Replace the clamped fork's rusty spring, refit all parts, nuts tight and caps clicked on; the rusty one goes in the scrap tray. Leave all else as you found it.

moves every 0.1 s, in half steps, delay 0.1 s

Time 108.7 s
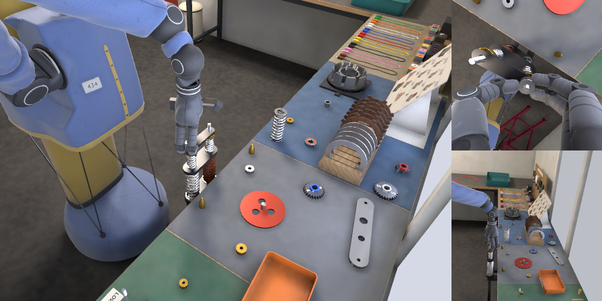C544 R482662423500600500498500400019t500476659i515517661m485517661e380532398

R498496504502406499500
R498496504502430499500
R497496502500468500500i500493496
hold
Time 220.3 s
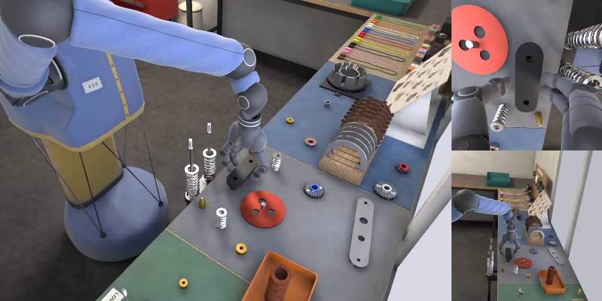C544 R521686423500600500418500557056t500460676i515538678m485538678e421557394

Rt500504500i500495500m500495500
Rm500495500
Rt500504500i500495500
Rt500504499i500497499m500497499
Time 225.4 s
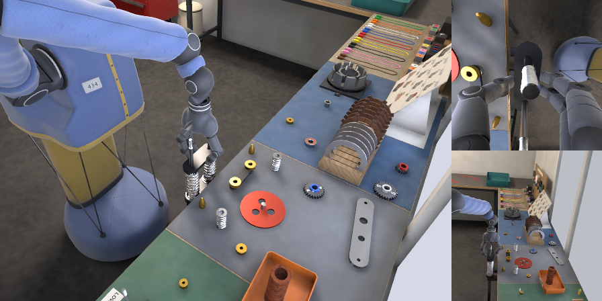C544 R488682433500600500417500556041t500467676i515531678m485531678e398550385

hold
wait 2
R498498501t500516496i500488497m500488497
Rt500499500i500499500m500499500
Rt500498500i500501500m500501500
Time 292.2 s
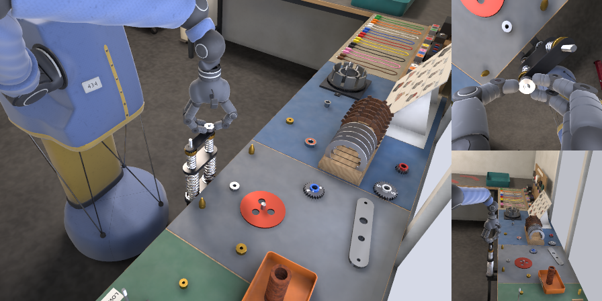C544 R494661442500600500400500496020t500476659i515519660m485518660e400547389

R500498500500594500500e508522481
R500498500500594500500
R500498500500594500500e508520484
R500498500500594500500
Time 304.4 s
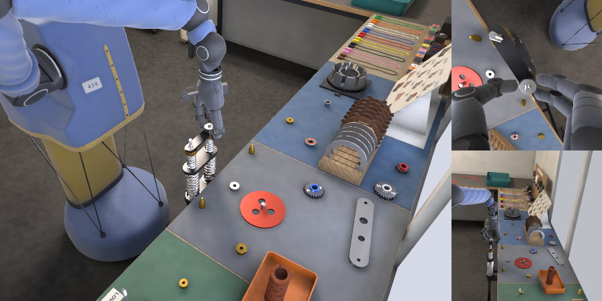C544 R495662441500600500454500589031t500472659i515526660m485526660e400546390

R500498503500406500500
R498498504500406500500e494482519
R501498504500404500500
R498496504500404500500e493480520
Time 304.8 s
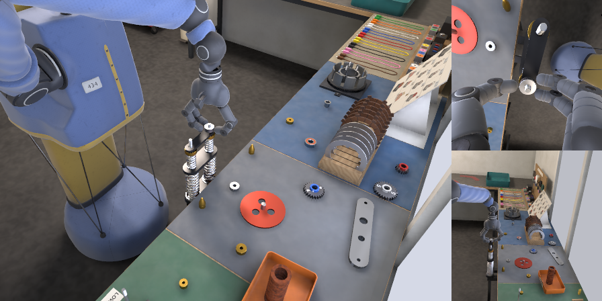C544 R495662441500600500406500535031t500472659i515526660m485526660e399541395

R498496504500406500500
R500498503500406500500e491482522
R500498503500402500500
R498496504500402500500e492480523
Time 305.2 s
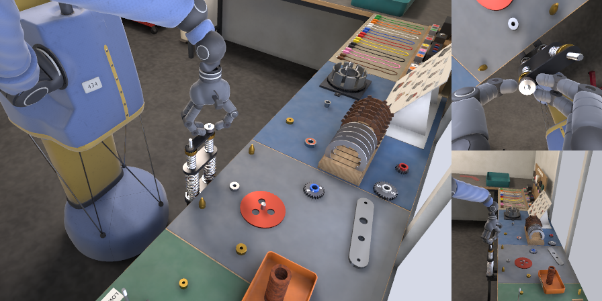C544 R495662442500600499407500463031t500472659i515526660m485526660e397536401

R500496503500404500500
R500498503500402500500e493480528
R497498502501400502500
R497496502500400500500e493480528
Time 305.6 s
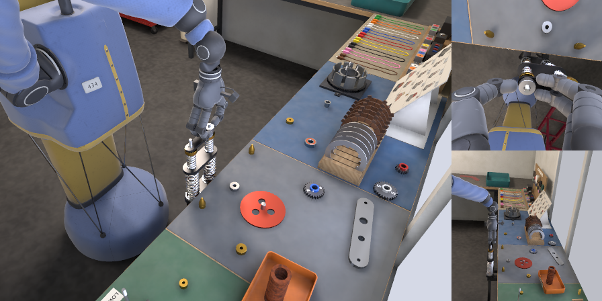C544 R494662442500600499457499409031t500472659i515526660m485526660e395532407

R498498501502400499500
R498498501500402500500e496480531
R498498501500402500500
R498496504500402500500e496480535
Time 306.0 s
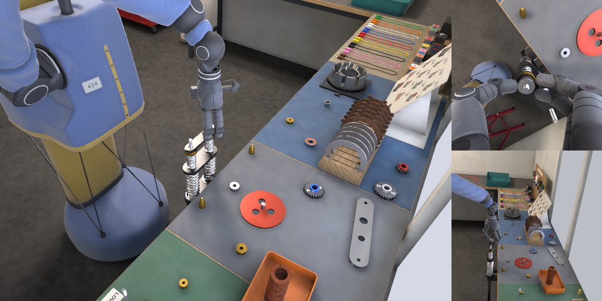C544 R494662442500600499532499405031t500472659i515526660m485526660e394527414

R498498504500428500500
R500498503500468500500
hold
R498498501500500500500
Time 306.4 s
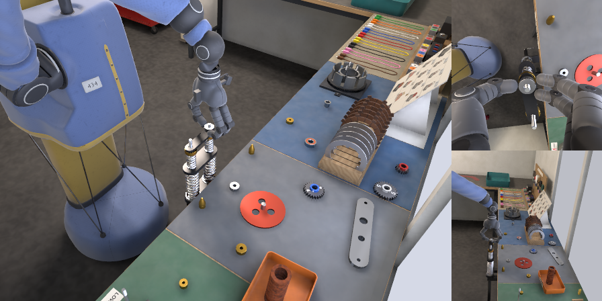C544 R494662442500600500568499427031t500472659i515526660m485526660e393523420

hold
hold
R501496504
hold
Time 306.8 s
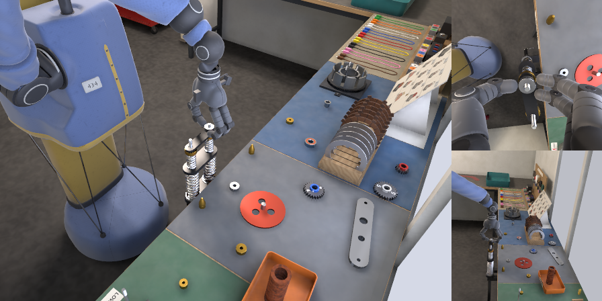C544 R494662442500600500568499427031t500472659i515526660m485526660e393523419

R501496504
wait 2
Rt500502500i500499500
Rt500507500i500495500m500495500
Rt500506500
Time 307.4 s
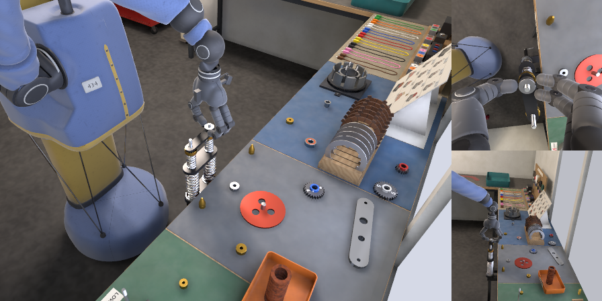C544 R494662442500600500568500427030t500473659i515526660m485526660e393523420

Rt500501500i500495500
Rt500498500i500495500m500495501
Ri500498499m500495500
Ri500500499m500495500
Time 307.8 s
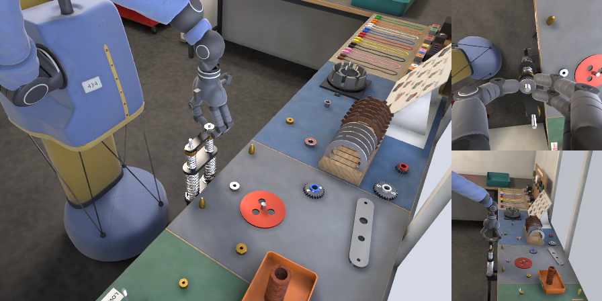C544 R494662442500600500568499427023t500475659i515520661m485520660e393523420

Rt500501499i500499499m500499499
Rt500504498i500497499m500499499
Rt500506497i500495498m500497498
Rt500505498i500496499
R500498503500514500500e504514479
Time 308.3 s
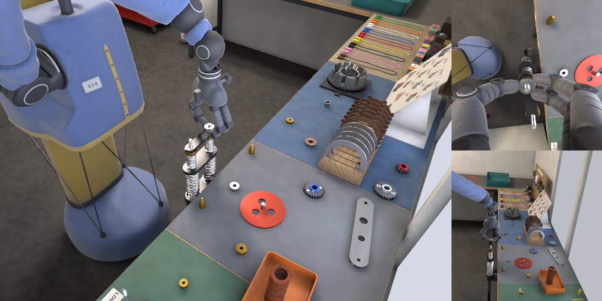C544 R494662442500600500568499427020t500476658i515519660m485518660e393523420

R500498503500538500500i500496498m500496498
R500498503500562500500t500504498i500495498
R501498504500584500500t500505498m500495498
R501498504500596500500t500506498i500494498
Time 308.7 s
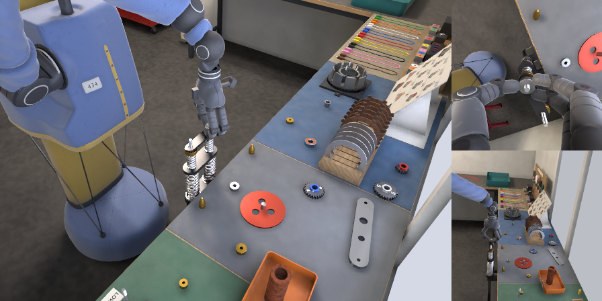C544 R494662442500600500538500408020t500476658i515519660m485519660e393526415

R501498504500598500500
R501498504500598500500e512522469
R501498504500600500500m500494497
R501498504500600500500
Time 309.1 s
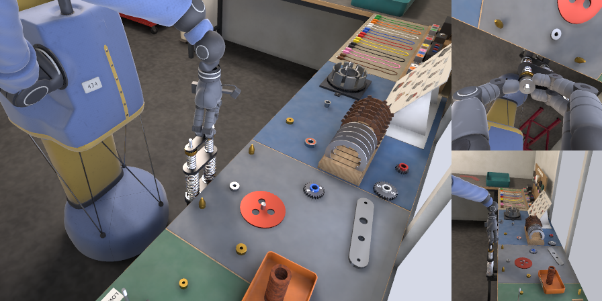C544 R494662442500600500464500407020t500476658i515519660m485519660e395531407

R502498503500598500500e511526472
R502498503500598500500
R502498503500596500500
R502498503500596500500e511524474
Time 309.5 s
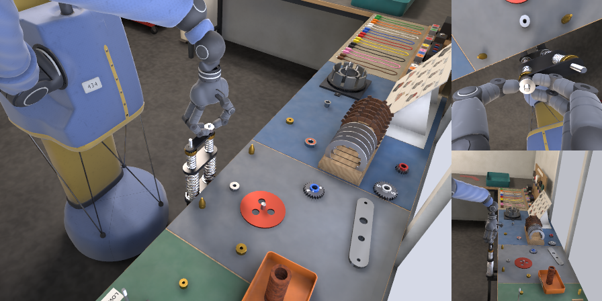C544 R494662442500600500409500458020t500477658i515519660m485519660e397536400

R502498503498594501500
R502498503497594500500
R501498502499594498500e508524474
R501498502500594500500
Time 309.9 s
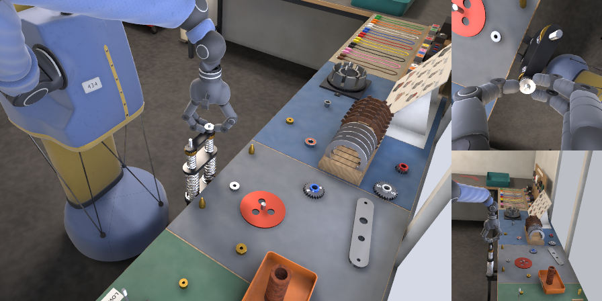C544 R494662442500600499404500528020t500477658i515519660m485519660e399541395

R501500502500594500500e509524476
R501500502499596498500
R501498502499596498500e509524478
R501500502500594500500
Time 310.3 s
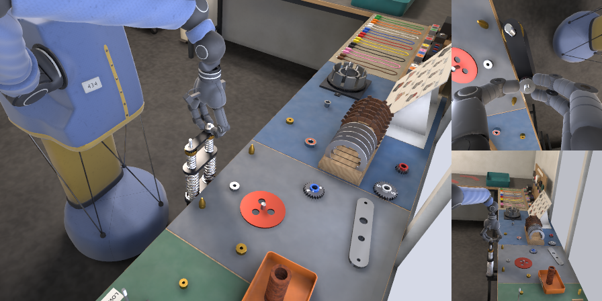C544 R494662442500600500447500585020t500477659i515519660m485519660e400546390

R501500502500594500500e508522481
R501500502500596500500
R500498503497594500500i500493496
R501498502497594500500e509520486
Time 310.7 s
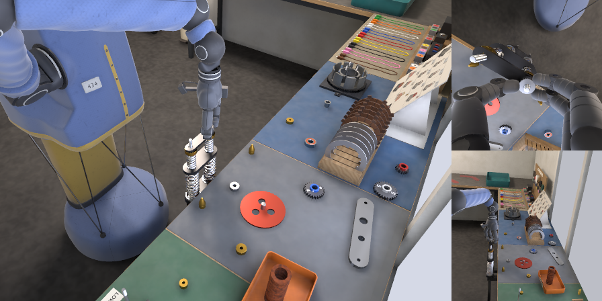C544 R494662442500600500517500599020t500477659i515519660m485519660e402551386

R500500503500596500500
R500498503500596500500e506520485
R500498503500594500500
R500498503500592500500e508520487
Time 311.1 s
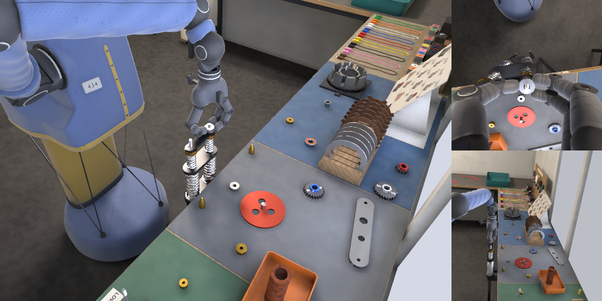C544 R494662442500600500579500562020t500476659i515519660m485518660e403555383

R500498503500594500500
R500498503498596501500e512518489
R500498503498586501500
R500498503500550500500
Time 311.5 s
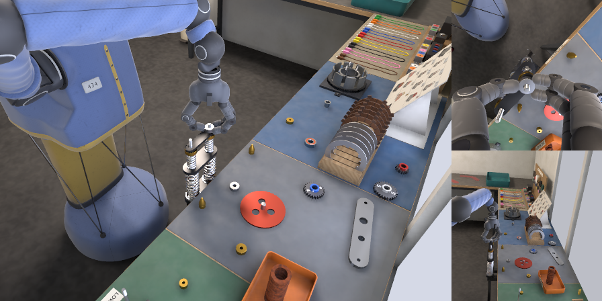C544 R494662442500600500600500494020t500476659i515519660m485518660e405559380

R500498503500514500500
hold
hold
hold
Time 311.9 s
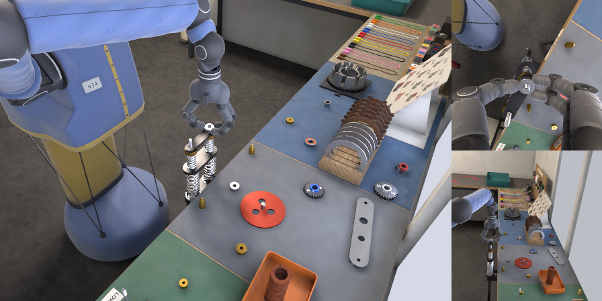C544 R494662442500600500598500481020t500476659i515519660m485518660e406560379

hold
R500500503
R497500502
hold
hold
R500498503
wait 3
R500498503500496500500t500504498i500495497m500496498e497494502
R498500501500490500500t500502499i500498499m500498499e493488508
R497500502500476500500t500499500i500501500m500501500e495490506
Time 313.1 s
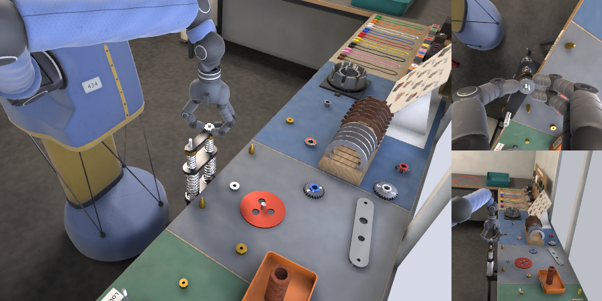C544 R494662442500600500599500483020t500476658i515519659m485518660e405559380

R498500501500458500500t500498500i500502500m500502500
R500500503500434500500t500496500i500503500m500503500e496490505
R500498503500416500500t500496500i500504500m500505500
R500496503500408500500t500496500e493484510
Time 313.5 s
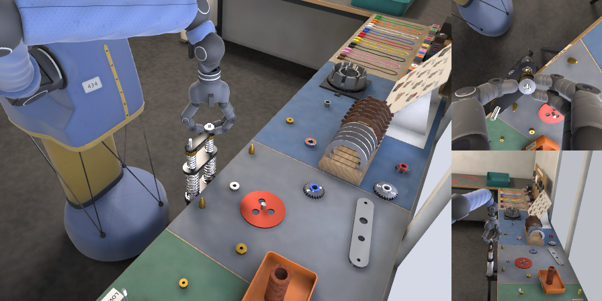C544 R494663441500600500597500523025t500473658i515522660m485521660e404557382

R500498503500406500500t500499500i500503500m500504500
R500498503500406500500t500501500i500502500m500503500e494484512
R501496502500406500500
R500496503500406500500e494484515
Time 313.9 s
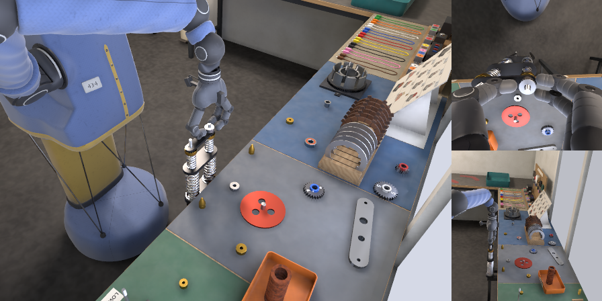C544 R494663441500600500558500582031t500472658i515525660m485525660e403552385

R500498503500406500500i500501500
R500498503500404500500e495482516
R500496503500406500500
R501498504500406500500e495482516
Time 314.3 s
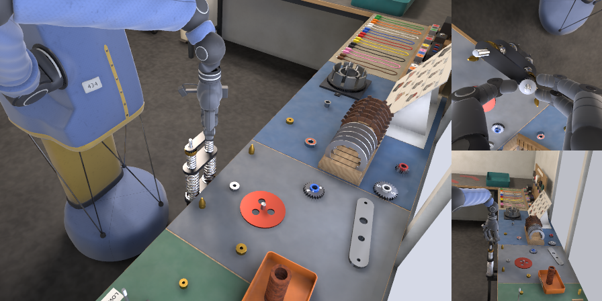C544 R494663441500600500488500599031t500472658i515526660m485526660e401548388

R501498504500406500500
R500496503500406500500e494480519
R500496503500406500500
R500498503499406498500
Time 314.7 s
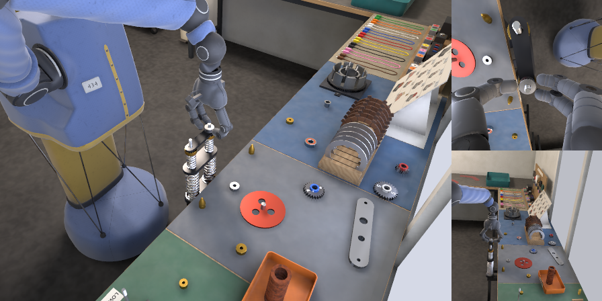C544 R495662441500600500425500566031t500472658i515526660m485526660e400543393

R500500503500406500500e493482520
R500498503500406500500
R499494506500406500500
R498496504500404500500e494480522
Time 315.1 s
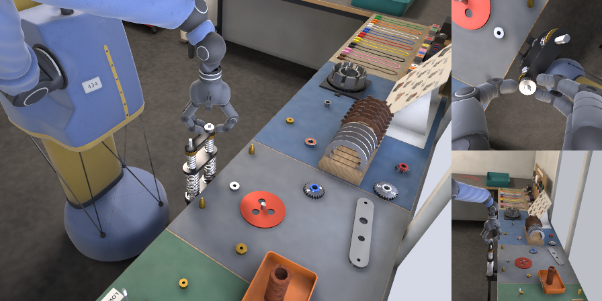C544 R495662442500600500400500500031t500472658i515526660m485526660e398539398

R500498503500404500500
R500498503500402500500e492478526
R498498501500400500500
R498496504500402500500e492480526
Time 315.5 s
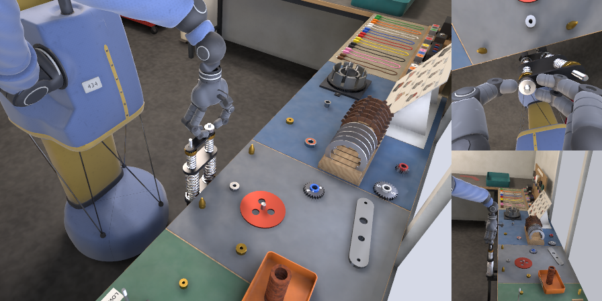C544 R495662442500600499427500431031t500472658i515526660m485526660e396534404

R498498504500402500500
R498496501500402500500e493480528
R498498501501400502500
R498498504500400500500e496480531
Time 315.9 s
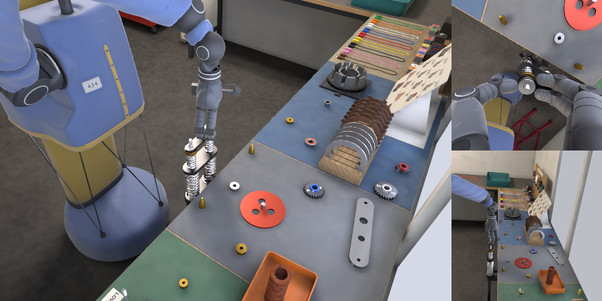C544 R494662442500600499494499400031t500472658i515526660m485526660e395529410

R500498503500402500500
R498496501500402500500e495482534
R498498501500428500500
R497496502500470500500
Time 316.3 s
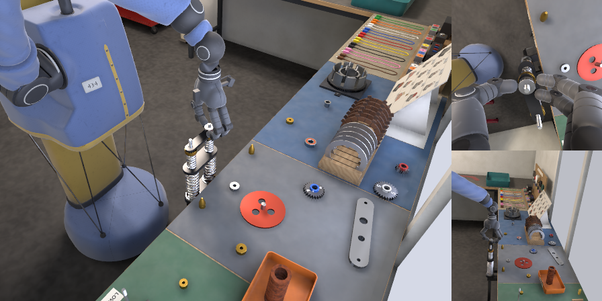C544 R494662442500600499563499422031t500472658i515526660m485526660e393524419

R500496503
hold
Rt500501500m500499500
Rt500505500i500495500m500495500
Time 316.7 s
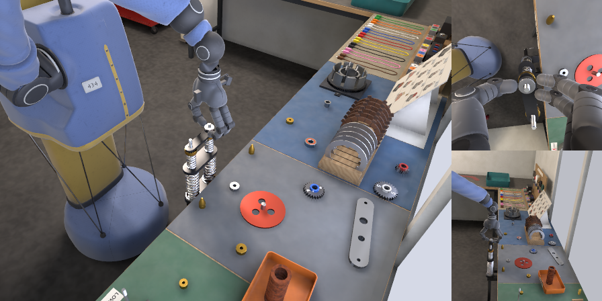C544 R494662442500600500568499427031t500472658i515526660m485526660e393523420

R498498504500500500500
Rt500504500m500495500
Rt500498500i500495500m500495500
Ri500495500m500495500
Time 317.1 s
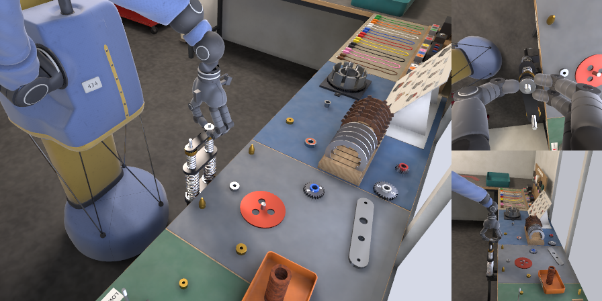C544 R494662442500600500568500427023t500476659i515522660m485521660e393523420

Ri500500501m500499500
R500498503t500503499i500500499m500499499
Rt500506498i500498498m500498498
Rt500508497i500496498m500496498
